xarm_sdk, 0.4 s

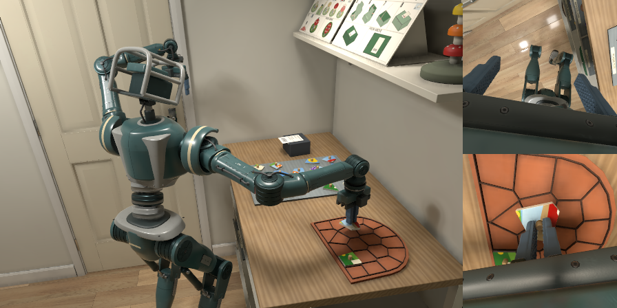R 168 -725 68, -1 0 -100, 87 -49 -1, 10. L 386 158 388, 0 0 -100, 0 -100 0, 110. Base. Camera -866 -915 834, 76 48 -44, 51 -86 -7
right.set_servo_cartesian([168.4, -724.7, 67.8, -179.4, 0.4, 60.8])
right.set_gripper_position(81)
left.set_servo_cartesian([385.8, 157.9, 388.4, 179.9, 0.0, 0.1])
left.set_gripper_position(850)
base.move(0.0, 0.0, 0.0)

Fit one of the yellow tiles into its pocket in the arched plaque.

right.set_servo_cartesian([169.9, -722.8, 49.1, -179.4, 0.4, 60.7])
right.set_gripper_position(4)
left.set_servo_cartesian([385.4, 158.1, 388.7, 180.0, 0.0, 0.1])
